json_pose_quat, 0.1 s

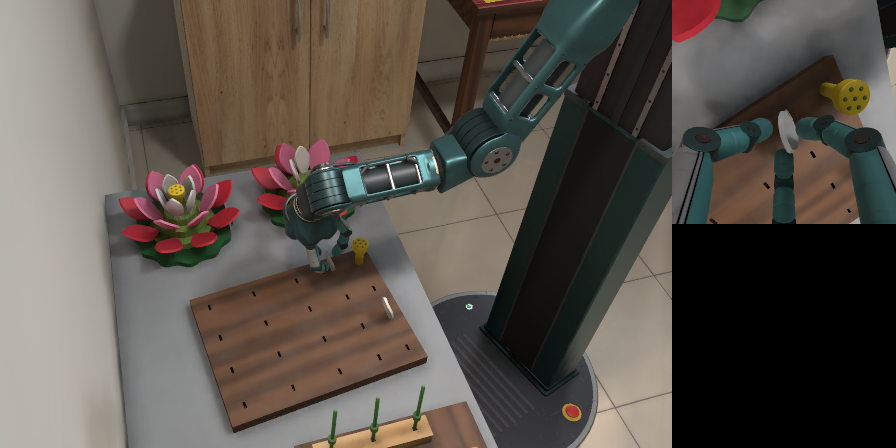R 438 -171 73, -25 5 -97, -30 95 13, 25, tips 0 -21 152, 18 11 152, -18 10 152. Base. Camera 913 504 1057, -40 -55 -74, -83 56 3
{"arm": {"position": [0.438, -0.171, 0.073], "rotation": [0.119, 0.156, -0.979, -0.045], "gripper": 0.025, "thumb": [0.000, -0.021, 0.152], "index": [0.018, 0.011, 0.152], "middle": [-0.018, 0.010, 0.152]}, "base": [0.000, 0.000, 0.000]}

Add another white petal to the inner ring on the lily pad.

{"arm": {"gripper": 0.020, "thumb": [0.000, -0.017, 0.152], "index": [0.014, 0.008, 0.152], "middle": [-0.015, 0.009, 0.152]}, "base": [0.000, 0.000, -0.001]}
